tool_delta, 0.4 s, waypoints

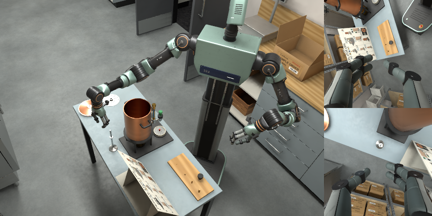R -322 1275 1068, 0 100 0, 83 0 -55, 34, tips 0 -26 145, 12 25 146, -12 25 147. L 419 1155 860, -57 82 0, 81 57 12, 23, tips 0 21 145, 12 -20 147, -12 -20 146. Base. Camera 2363, 2 73 69, 100 -3 0

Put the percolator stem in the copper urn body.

R501499500500500500500t500500500i500500500m500500500 L501500500500500500501t500500500i500500500m500500500 B510474552
